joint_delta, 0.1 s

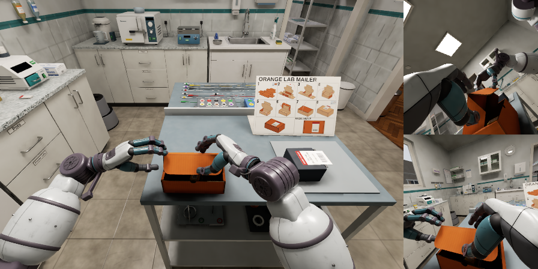R joints 34 19 -18 130 30 -61 44, 636 1 1014, 24 70 -67, 94 -1 33, 57, tips 22 19 153, 30 97 155, 6 97 154. L joints 35 34 -8 100 131 -63 -84, 645 152 1001, 26 -86 -43, -1 44 -90, 65, tips 21 -16 153, 30 -102 155, 5 -100 154. Torso joints 481. Base. Head 0 38. Camera 202 0 1457, 79 0 -62, 0 -100 0

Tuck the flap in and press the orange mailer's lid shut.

R497496500502490504500493t500503500i500495500m500495500 L498531508523509564590505t501503500i500499500m501497500 B500500500
